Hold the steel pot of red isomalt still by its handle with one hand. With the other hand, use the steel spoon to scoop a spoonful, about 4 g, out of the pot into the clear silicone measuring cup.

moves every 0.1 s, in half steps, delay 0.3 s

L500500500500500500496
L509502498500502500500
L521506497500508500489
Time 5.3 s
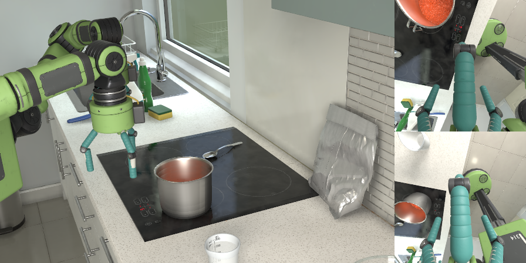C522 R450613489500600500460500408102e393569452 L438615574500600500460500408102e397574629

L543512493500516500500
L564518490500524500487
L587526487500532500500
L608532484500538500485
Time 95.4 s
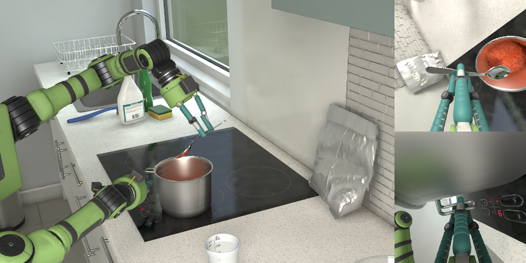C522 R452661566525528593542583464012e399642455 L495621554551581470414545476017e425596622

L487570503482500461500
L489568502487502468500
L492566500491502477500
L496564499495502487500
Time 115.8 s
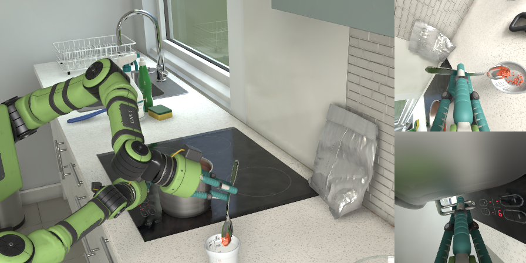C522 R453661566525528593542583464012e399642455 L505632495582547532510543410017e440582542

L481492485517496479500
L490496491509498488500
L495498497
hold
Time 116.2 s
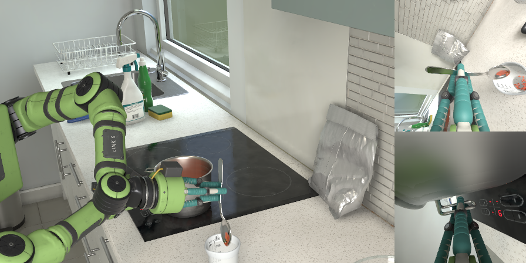C522 R453661566525528593542583464012e399642455 L500630491589523541523554419017e436587530

hold
hold
hold
hold
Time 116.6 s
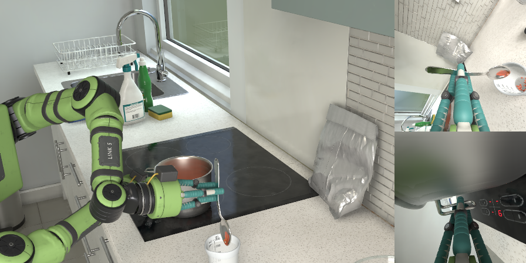C522 R452661566525528593542583464012e399642455 L499630490589518542526556421017e435588528

hold
hold
hold
hold
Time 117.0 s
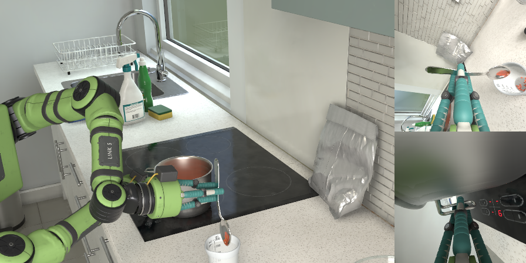C522 R452661566525528593542583464012e399642455 L499630490589518542526556421017e435588528

hold
hold
hold
hold
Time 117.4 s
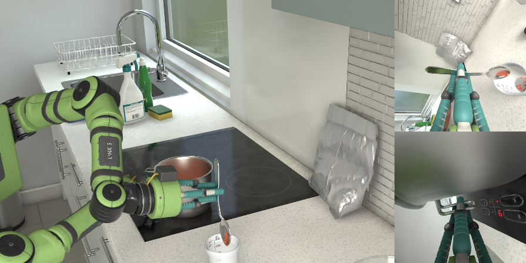C522 R452661566525528593542583464012e399642455 L499630490589518542525556421017e435588528

hold
hold
hold
hold
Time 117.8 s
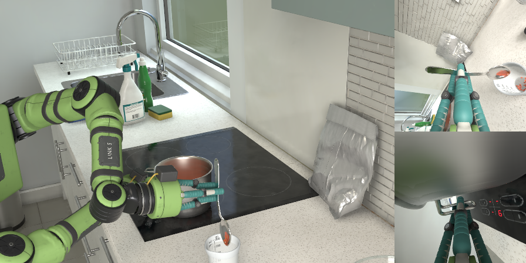C522 R452661566525528593542583464012e399642455 L499630490589518542526556421017e435588528

hold
hold
hold
hold
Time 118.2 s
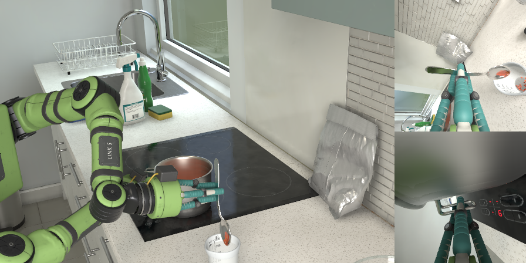C522 R452661566525528593542583464012e399642455 L499630490589518542526556421017e435588528

hold
hold
hold
hold
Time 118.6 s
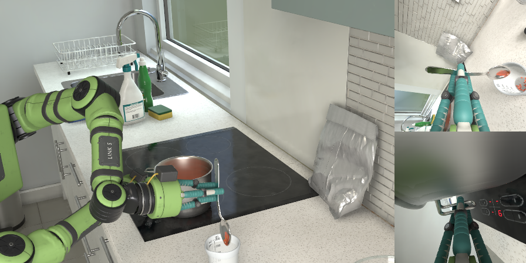C522 R452661566525528593542583464012e399642455 L499630490589518542526556421017e435588528

hold
hold
hold
hold
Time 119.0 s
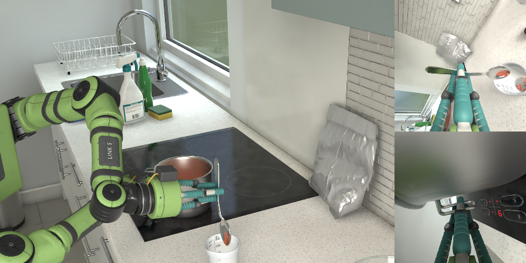C522 R452661566525528593542583464012e399642455 L499630490589518542526556421017e435588528

hold
hold
hold
hold
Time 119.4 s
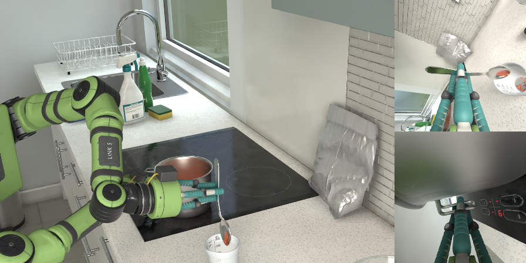C522 R452661566525528593542583464012e399642455 L499630490589518542526556421017e435588528

hold
hold
hold
hold
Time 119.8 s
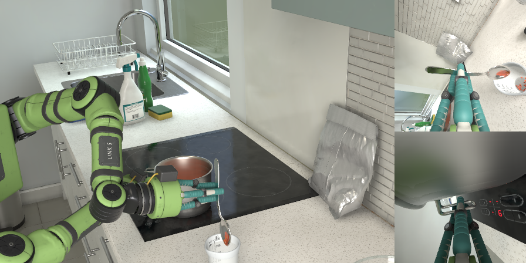C522 R452661566525528593542583464012e399642455 L499630490589518542526556421017e435588528

hold
hold
hold
hold
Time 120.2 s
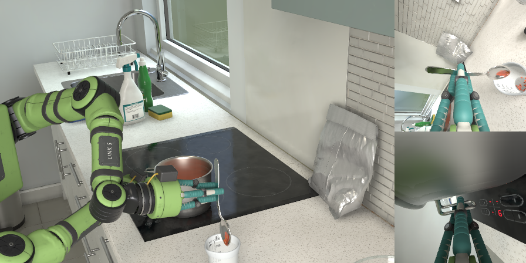C522 R452661566525528593542583464012e399642455 L499630490589518542526556421017e435588528

hold
hold
hold
hold
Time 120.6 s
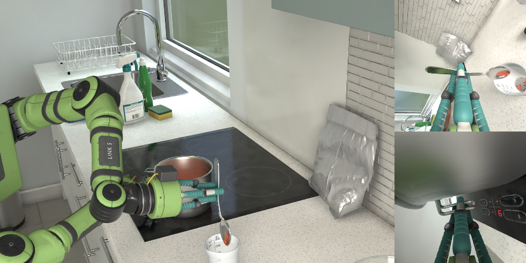C522 R452661566525528593542583464012e399642455 L499630490589518542526556421017e435588528

hold
hold
hold
hold
